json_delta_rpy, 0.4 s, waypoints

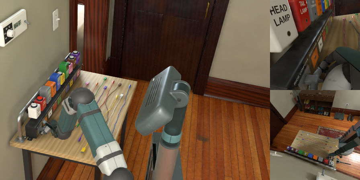R 494 -520 28, 76 -11 -63, -21 -98 -7, 4, tips 16 34 106, 18 61 109, 6 45 62. Base. Camera 95 799 1216, -4 -83 -55, -99 -3 11

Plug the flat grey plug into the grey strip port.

{"arm": {"position": {"x": -0.8, "y": 1.4, "z": 1.5}, "rotation": {"roll": 0.0, "pitch": -0.3, "yaw": -0.4}, "grip": 0.00, "thumb": {"thumb_x": 4.4, "thumb_y": 23.5, "thumb_z": -15.9}, "index": {"index_x": 6.1, "index_y": -24.4, "index_z": -18.1}, "middle": {"middle_x": 0.0, "middle_y": -0.1, "middle_z": -0.2}}, "base": {"forward": 0.3, "left": 0.0, "turn_left": 0.1}}
